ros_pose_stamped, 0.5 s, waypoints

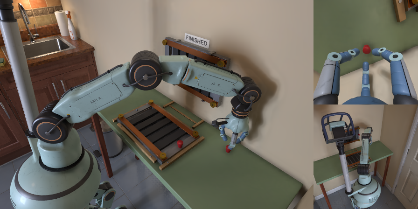R 511 -387 63, 0 0 -100, 85 53 0, 36, tips 0 -26 147, 23 13 146, -23 13 146. Base. Camera -75 -644 677, 49 64 -59, 78 -62 -2
pose: {position: {x: 0.5114, y: -0.3869, z: 0.0627}, orientation: {x: 0.487, y: 0.873, z: 0.000, w: 0.001}}
gripper: {position: 0.0361}
thumb: {thumb_x: 0.0000, thumb_y: -0.0259, thumb_z: 0.1468}
index: {index_x: 0.0225, index_y: 0.0131, index_z: 0.1463}
middle: {middle_x: -0.0226, middle_y: 0.0132, middle_z: 0.1464}
base: {forward: 0.0000, left: 0.0000, turn_left: 0.000}

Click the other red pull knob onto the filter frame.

pose: {position: {x: 0.5120, y: -0.3854, z: 0.0275}, orientation: {x: 0.487, y: 0.873, z: 0.000, w: 0.000}}
gripper: {position: 0.0363}
index: {index_x: 0.0225, index_y: 0.0136, index_z: 0.1462}
middle: {middle_x: -0.0227, middle_y: 0.0134, middle_z: 0.1463}
base: {forward: 0.0000, left: -0.0001, turn_left: 0.000}
